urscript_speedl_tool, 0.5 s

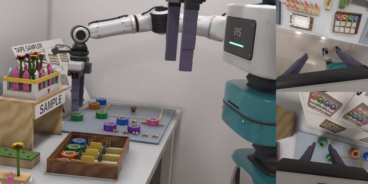R -196 395 1513, 0 100 0, 10 0 99, 57. L 92 121 897, 0 100 0, -14 0 99, 128. Camera 458, 1 21 98, 100 -6 0

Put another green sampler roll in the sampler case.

speedl(in_tool([0.000, 0.000, 0.044, 0.01, 0.02, 0.00]), a=5) # right
rq_move(142) # right
speedl(in_tool([0.000, 0.000, 0.000, 0.00, 0.00, 0.00]), a=5) # left
rq_move(0) # left
